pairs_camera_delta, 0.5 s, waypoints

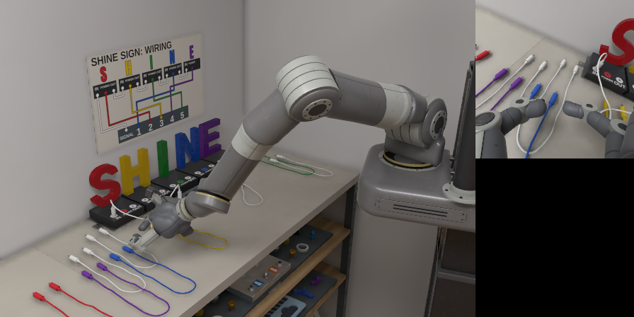R -268 201 1391, -76 40 51, 26 -54 80, 23, tips 0 -24 158, 30 125 157, 0 22 160, -30 125 157. Base. Camera 804, -1 -92 -40

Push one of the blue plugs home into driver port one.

position x=-33 y=+34 z=+33 rotation rx=-0.6 ry=+1.6 rz=-0.2 grip=-1 thumb thumb_x=+0 thumb_y=+0 thumb_z=-1 index index_x=+0 index_y=+1 index_z=-1 middle middle_x=+0 middle_y=+0 middle_z=+0 ring ring_x=+0 ring_y=+0 ring_z=+0 | base forward=+0 left=+0 turn_left=-0.1
